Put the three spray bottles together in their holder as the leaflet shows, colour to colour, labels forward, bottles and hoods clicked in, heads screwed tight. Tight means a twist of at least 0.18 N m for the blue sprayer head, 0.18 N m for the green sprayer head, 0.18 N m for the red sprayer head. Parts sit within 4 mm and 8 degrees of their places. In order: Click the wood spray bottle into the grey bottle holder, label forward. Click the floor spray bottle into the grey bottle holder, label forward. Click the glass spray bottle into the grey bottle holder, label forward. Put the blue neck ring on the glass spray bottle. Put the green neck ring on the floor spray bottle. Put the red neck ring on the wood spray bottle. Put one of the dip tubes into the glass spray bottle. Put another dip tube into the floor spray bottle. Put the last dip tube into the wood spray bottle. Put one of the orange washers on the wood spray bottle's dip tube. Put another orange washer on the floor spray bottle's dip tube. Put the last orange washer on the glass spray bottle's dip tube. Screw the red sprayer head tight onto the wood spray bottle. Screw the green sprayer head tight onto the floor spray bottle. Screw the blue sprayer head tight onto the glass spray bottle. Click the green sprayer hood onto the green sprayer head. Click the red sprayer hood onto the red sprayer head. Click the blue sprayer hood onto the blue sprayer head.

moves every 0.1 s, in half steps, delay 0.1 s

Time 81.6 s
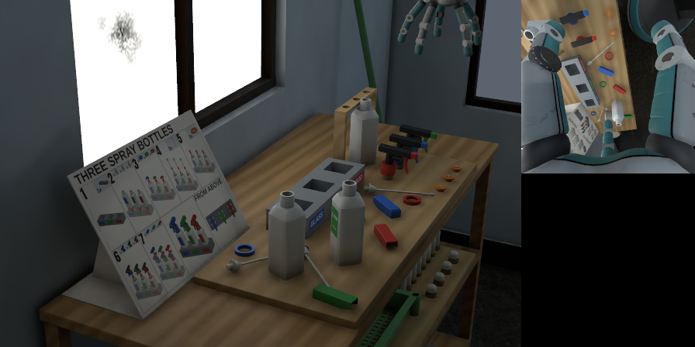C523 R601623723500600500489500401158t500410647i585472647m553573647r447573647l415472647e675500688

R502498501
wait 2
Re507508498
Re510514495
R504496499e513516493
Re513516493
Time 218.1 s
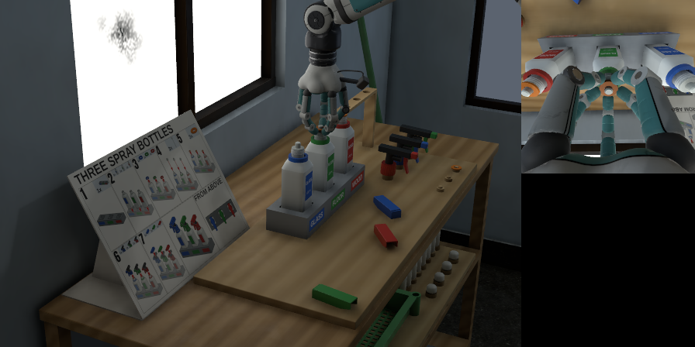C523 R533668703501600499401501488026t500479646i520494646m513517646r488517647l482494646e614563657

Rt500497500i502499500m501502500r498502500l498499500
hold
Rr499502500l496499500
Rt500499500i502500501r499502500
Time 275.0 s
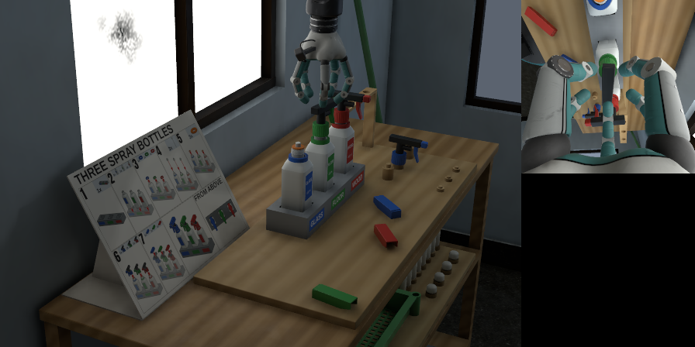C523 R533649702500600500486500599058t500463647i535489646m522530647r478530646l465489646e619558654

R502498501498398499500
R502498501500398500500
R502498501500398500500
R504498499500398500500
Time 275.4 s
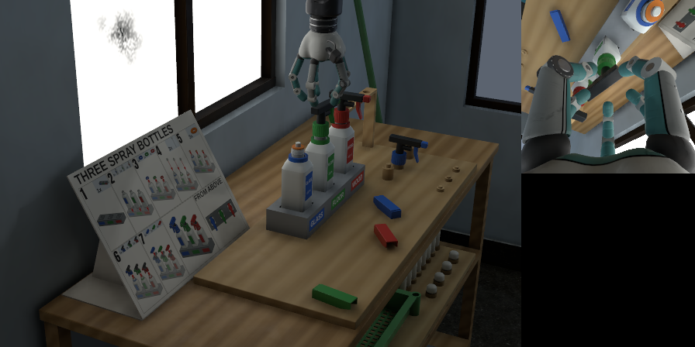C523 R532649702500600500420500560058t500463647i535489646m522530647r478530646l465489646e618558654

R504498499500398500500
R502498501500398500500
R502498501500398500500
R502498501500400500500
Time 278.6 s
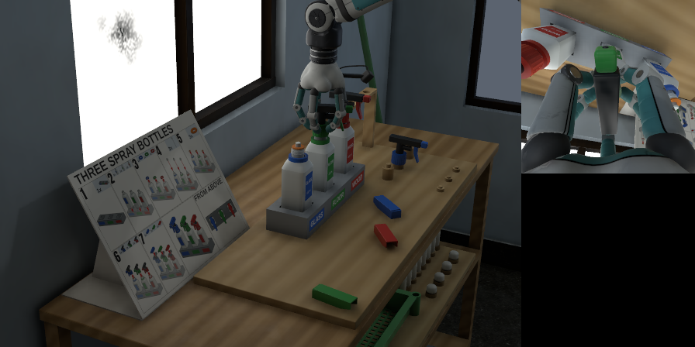C523 R534666703501600500407501463031t500478646i521492645m515519646r486520646l478493645e614562657

R503498503499604502500
R503496503500604500500
R503498503500604500500i488506494m490490494
R503498503502604501500
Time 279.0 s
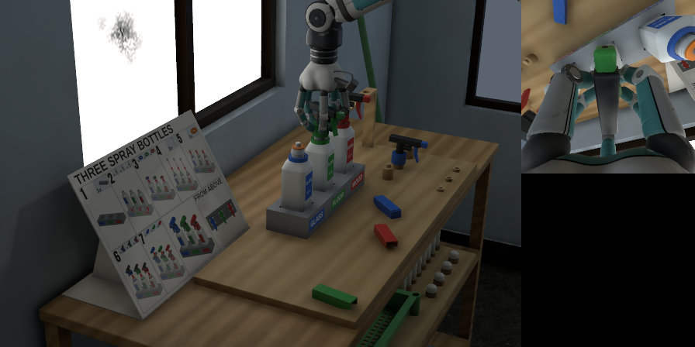C523 R533667703500600500409500541031t500478646i521492646m515518646r486520646l478493645e615562657

R503498503502604501500
R503498505500604500500
R503498505500604500500
R505498504500604500500
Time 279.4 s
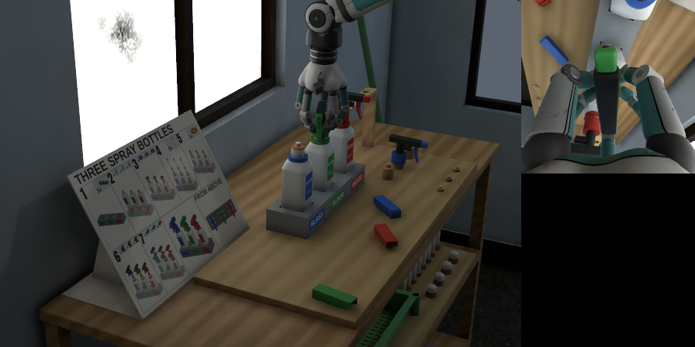C523 R533667703500600500465500594031t500477646i521492646m514518646r486520646l479493645e614562657

R505498504500604500500
R505498504500604500500
R505498504500604500500
R505498504500604500500
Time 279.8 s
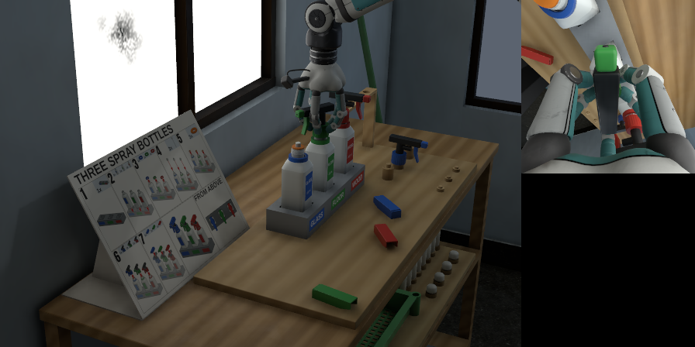C523 R533667703500600499543501590031t500477646i521492646m514518646r486520646l478492645e614562657

R505498504501604498500
R505498504501604498500t500510495i489507494m490492494
R505498504502604501500
R506498502502604501500
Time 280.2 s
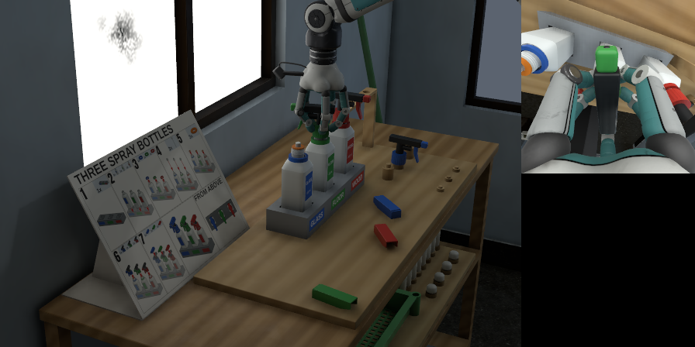C523 R533667703500600500595500532031t500477646i521492646m513518646r485519646l478492645e614562657

R506498502500604500500t500509496m492492494r508490494
R506498502500578500500t500504498i495503497m496496497r504495497l506502497
R504498501500534500500t500499500i500499500m500499500r501500500l500500501
R504498501i501500500m501500500r500501500l499500500
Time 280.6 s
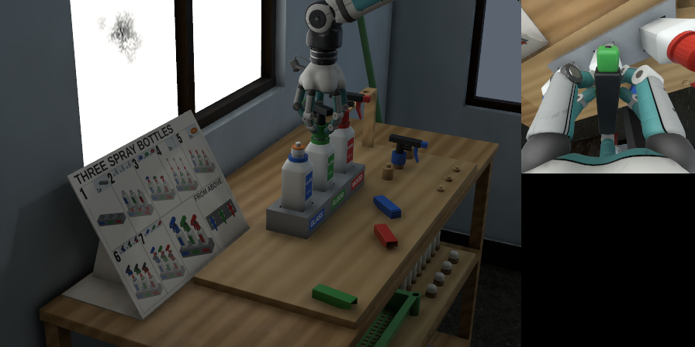C523 R533667703500600500595500469032t500477646i521492646m513519646r484520646l477492646e615562657

Rt500499500i501500500m500501500
Ri501500500m500501500r500501500l500500499
Rt500499500i502500500m501502500r499501500l499500500
R504498501t500494500i506499500m503505500r497504500l495499500
Rt500489500i509498500m506508500r495507500l490497500
Rt500489500i510497500m506508500r495508500l489497500
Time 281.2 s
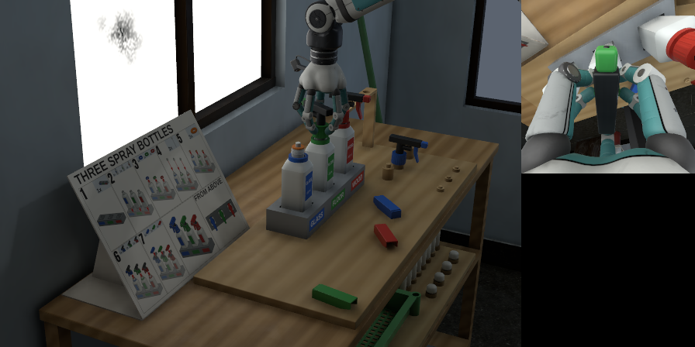C523 R534667703500600500595500469041t500472646i526491646m516522646r482523646l473491646e615562657

Rt500494500l493498500
Rm503504500r499503500
Ri502499500
Ri502500500
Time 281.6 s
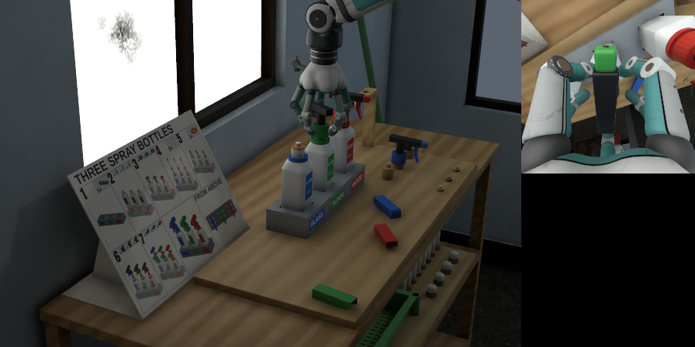C523 R534667703500600500595500469058t500463646i535489646m522530646r478530646l465488646e615562657

Ri501500500
Ri501500500
Ri500500501
hold
R503494499
R505488497
R506474495l500501501
R508456494
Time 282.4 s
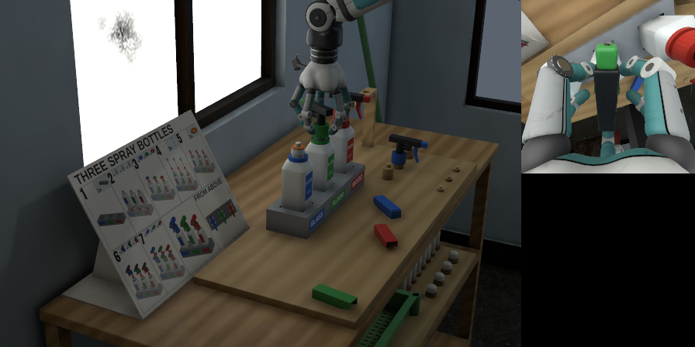C523 R534666703500600500595500469058t500463646i535489647m522530646r478530646l465488646e615562657

R506442495500498500500
R504436499500492500500
R502446501500464500500
R502466501500428500500
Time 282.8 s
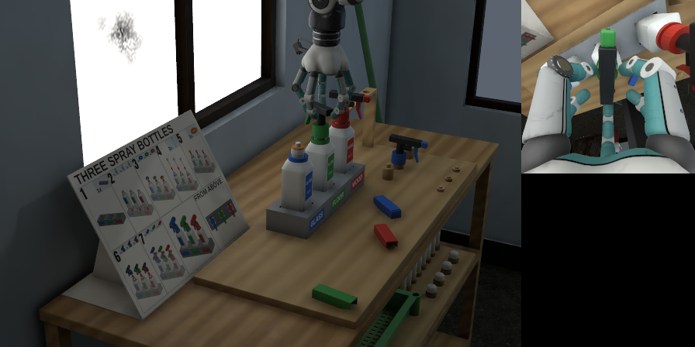C523 R534655702500600500596500472058t500463646i535489647m522530646r478530646l465489647e619558654

R503482499500406500500
R502492501500400500500
R502498501500400500500
R504498501500400500500
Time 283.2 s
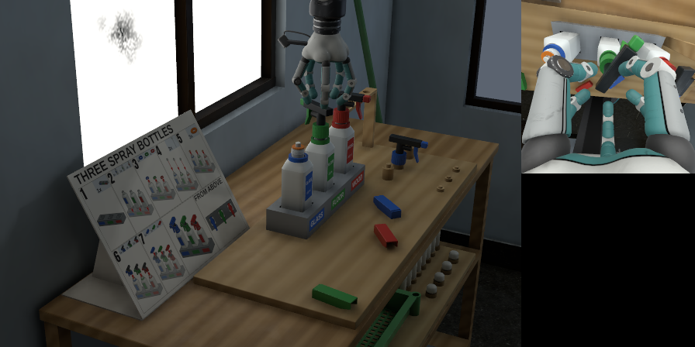C523 R534650702500600500590500544058t500463646i535489647m522530646r478530646l465489647e619557654

R504498501500400500500
R502498501500400500500
R502498501500398500500
R502498501500398500500
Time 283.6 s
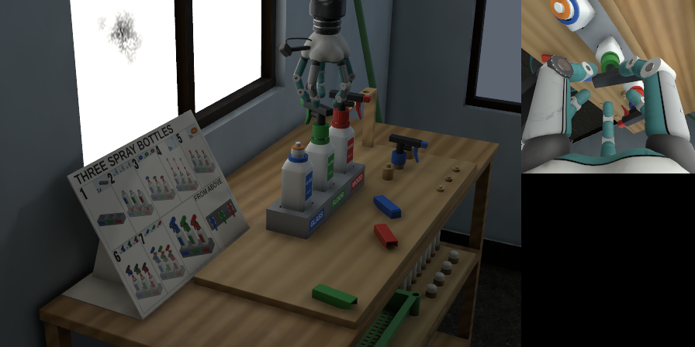C523 R534650702500600500533500594058t500463646i535489647m522530646r478530646l465489647e619557654

R504498501500400500500
R504498501500400500500
R502498501500400500500
R503498499500400500500
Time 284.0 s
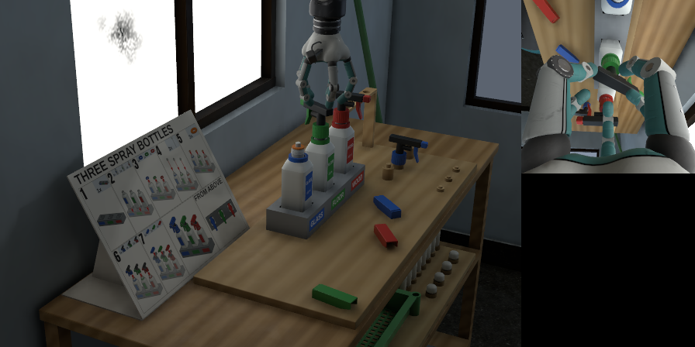C523 R534650702500600500467500594058t500463646i535489647m522530646r478530646l465489647e620557654

R503498499500400500500
R502498501500400500500
R502498501500400500500
R504498501500400500500
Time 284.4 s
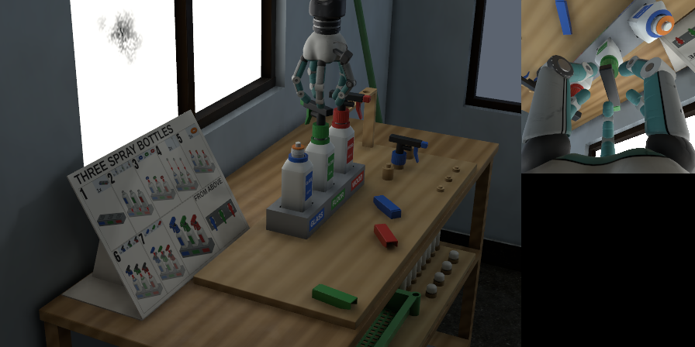C523 R534650702500600500410500545058t500463646i535489647m522530646r478530646l465489647e619557654

R504498501500400500500
R502504501500426500500
R502512501500462500500
R503530499500486500500
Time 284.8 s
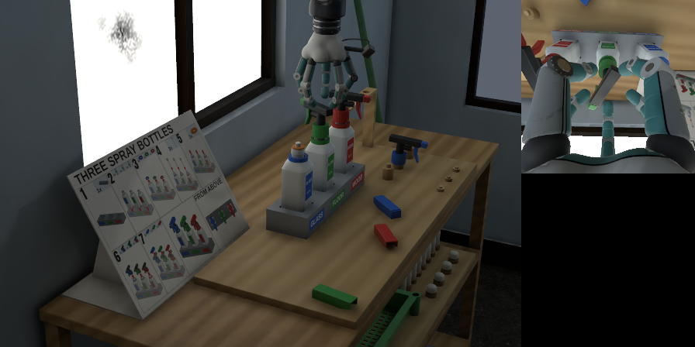C523 R534650702500600500403500477058t500463646i535489647m522530646r478530646l465489647e619557654

R503552499
R501560503
R500552506i499500500l502500500
R500536506t500503501i496501500m498497501r502497501l505501500
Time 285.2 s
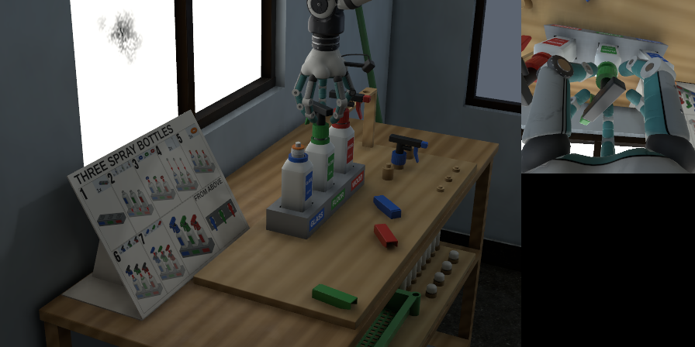C523 R534661702500600500404500471058t500463646i535489647m522530646r478530646l465489647e617560655

R501520504t500507501i492503500m496495501r504494501l508502500
R501510504t500510500i490503500m495492500r506492500l510503500
R501504503t500511500i489504500m494491500r507491500l511504500
R502502501t500511499i489504499m493490499r507490499l511504499
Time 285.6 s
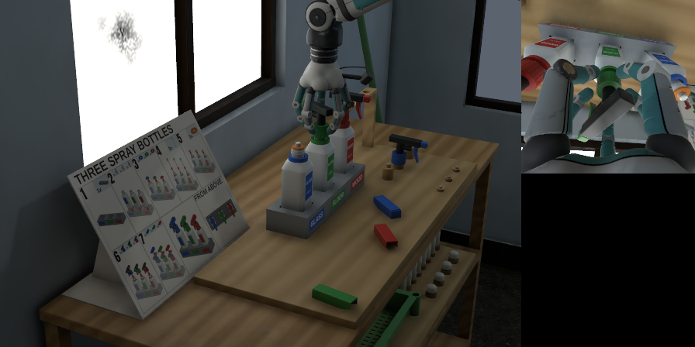C523 R534666703500600500404500471046t500470647i529491647m519526647r482525647l472491647e615562657

Rt500511500i489504500m493490500r507490500l506502500
Rt500505500i499500499m500500499r501499499l501500499
Rt500507496i487505493m493491494r508489493l512504494
Rt500516489i474509483m485479484r517478483l526508484
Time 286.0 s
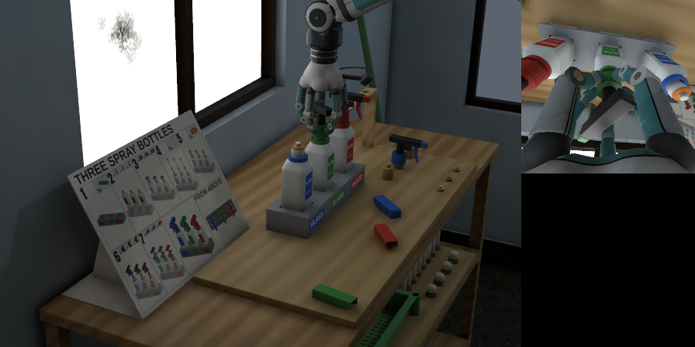C523 R534666703500600500404500471032t500478648i523492649m515521649r485520649l478493648e615562657

R502500501500530500500t500524483i464512473m478470475r523469473l535511474
R503498499500574500500t500525484i464513473m478470475l535511474
R503498499500596500500t500524484
R502498501500602500500r522473476l534510475
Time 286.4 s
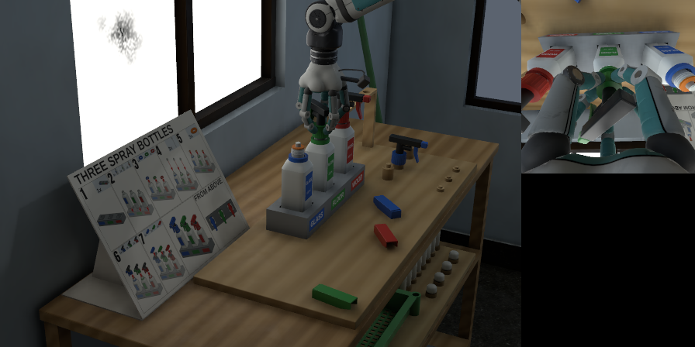C523 R534667703500600500400500498028t500480646i521491647m515519646r487517646l480494646e615562657

R502498501500602500500i465515474
R502498501500602500500
R501498503500602500500
R501498503500602500500
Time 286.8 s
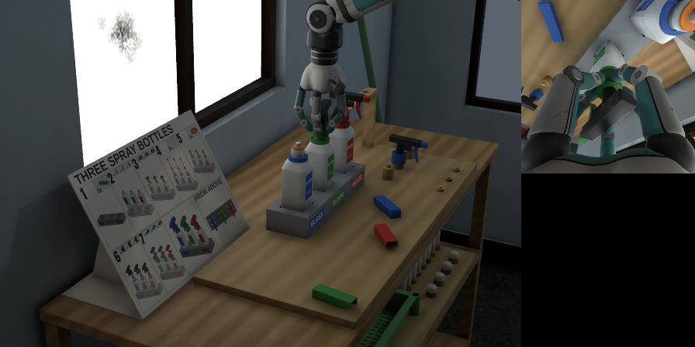C523 R534667703500600500427500569028t500479646i522491647m515519646r486517646l480494646e615562657

R501498503500602500500m478472475l534509474
R501498503500602500500
R501498504500602500500
R503498505500602500500i466516474r523474477
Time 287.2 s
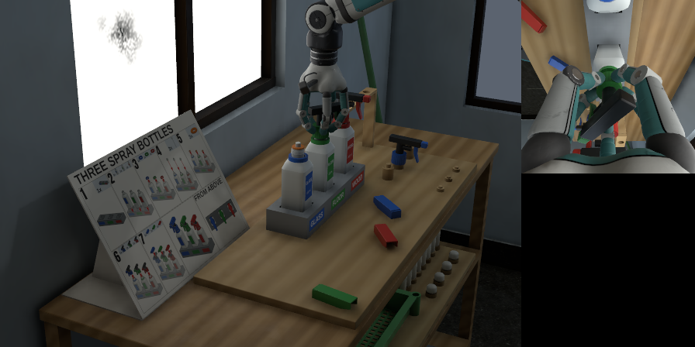C523 R534667702500600500507500600028t500479646i521491647m514519646r486517646l480494646e614562657

R503498505499598502500
R503498505499578502500
R505498506500560500500m478472476l535508475
R505498506500552500500
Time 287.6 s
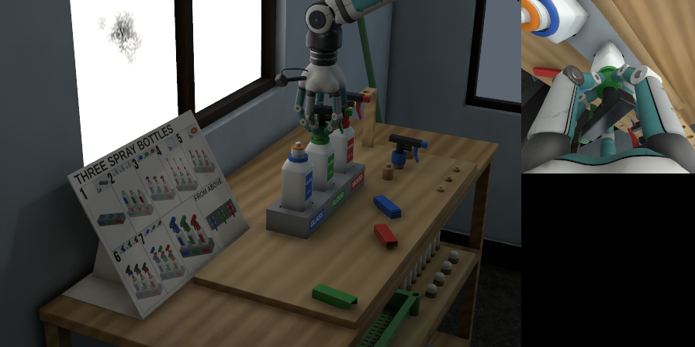C523 R533667702500600500562500578028t500479646i521491647m515518646r487517646l480494646e614562657

R503498505502546501500i467519473m475474475r520473477l535505474
R504498508502528501500i467521473l535503475
Ri468522473m472476475r517471477l535501475
hold
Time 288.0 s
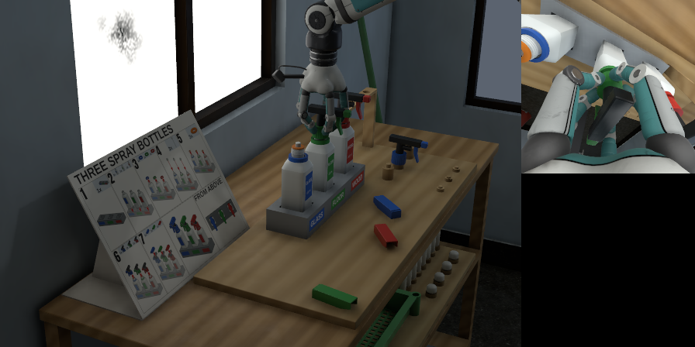C523 R533667702500600500583500556028t500480646i521488647m518516646r490519646l480497646e614562657

Ri468524473m471477475r516470478l536500475
R504498501500500500500
hold
R503498503i468525473m470477475r515470478l536500475
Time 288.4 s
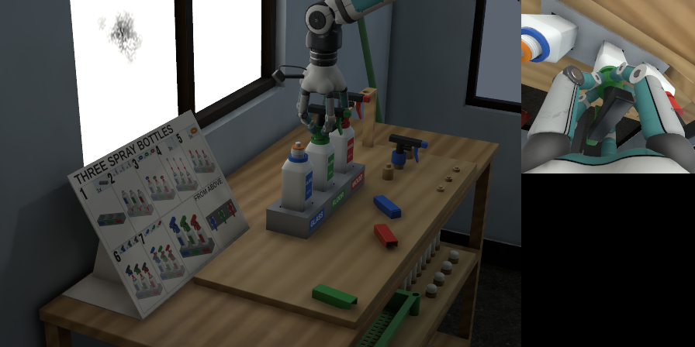C523 R533667702500600500582500557029t500480646i521488647m518517646r490519646l481495646e614562656

hold
R502498501500500500500i468526472m469477475r515469477l536500475
hold
R504498501l532506477
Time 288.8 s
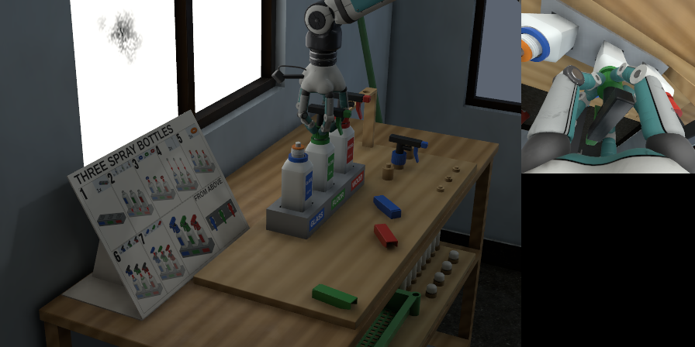C523 R533667702501600500581499558029t500480645i521490647m517518646r488519646l486488645e614562656

Rt501522486l527512479
Rt501520488i468521474m475474477r516472480l525512482
Rt500509495i484508491m487488492r507486492l512505493
Rt500499500i500500501m499500500r500499500l500499500
Ri501500500m500501500r499500500
Rl500499500
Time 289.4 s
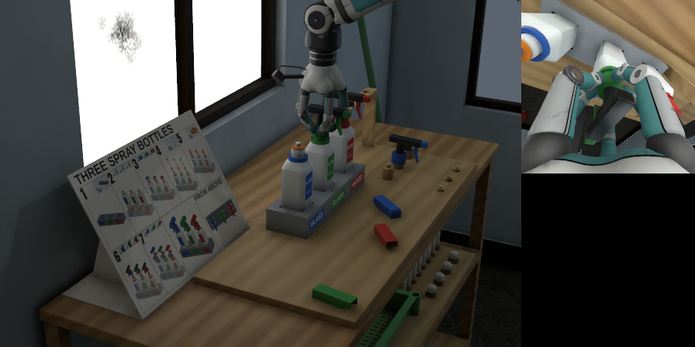C523 R533667702501600501581499558031t500479646i522489647m518519647r488520647l484488645e614562656

Rt500500499i500501499m499501499r499500499
Rt500499499i501501499m500502499r499501499l499499499
Rt500494499i505500499m501505499r496504499l493499499
Rt500489500i509501499m503509499r493507500l485499500
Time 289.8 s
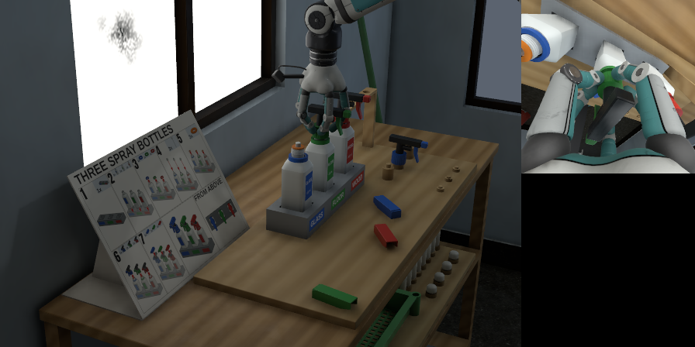C523 R533667702501600500582499557035t500477645i524488647m519521646r487521646l483487645e614562656

Rt500487501i513500499m504510500r492508500l484501501
Ri508500500m503506501r494506501l488501502
Rt500496501m501502501l494501501
Rl497501501
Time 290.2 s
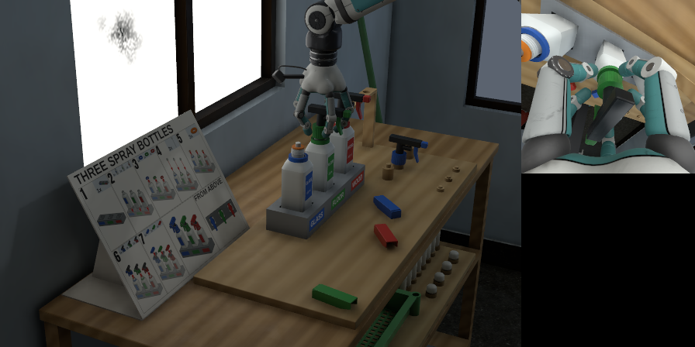C523 R533667702501600500582499557057t500464646i535489646m522530647r479529646l467487646e614562656

R499478504499504502500
R495452511499506502500
R496430511
R500418506500500500500
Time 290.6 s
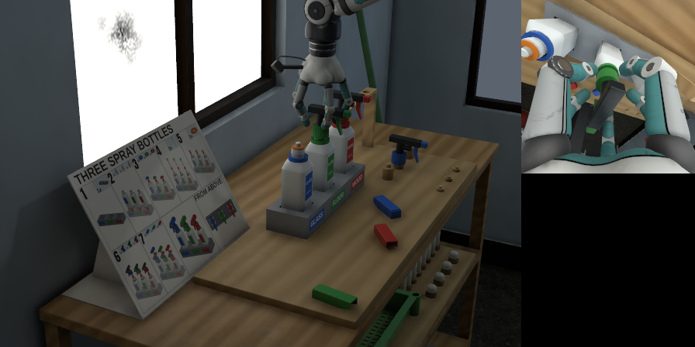C523 R532661703500600500583500555058t500463646i536489646m522530647r479530647l465488647e615561656

R514426515500480500500
R532448533500452500500
R543470549498432499500
R549484557498420499500
